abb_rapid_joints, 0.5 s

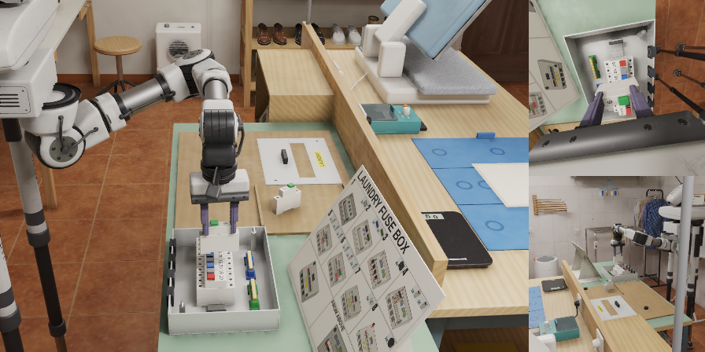R joints -30 106 79 118 71 92 -4, 592 -217 180, 1 0 -100, -100 -8 -1, 44. Torso joints 652. Base. Camera 555 -1221 881, 11 86 -50, 99 -10 4
MoveAbsJ [-29.8,105.8,78.7,117.8,71.3,92.5,-4.4], vmax, fine, tool0;
g_MoveTo 44.2;
Set_torso [652.2];
Set_base [0.0,0.0,0.0];

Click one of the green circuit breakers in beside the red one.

MoveAbsJ [-19.8,101.6,88.6,116.1,79.3,86.0,-6.3], vmax, fine, tool0;
g_MoveTo 34.6;
Set_base [-0.1,0.0,0.0];
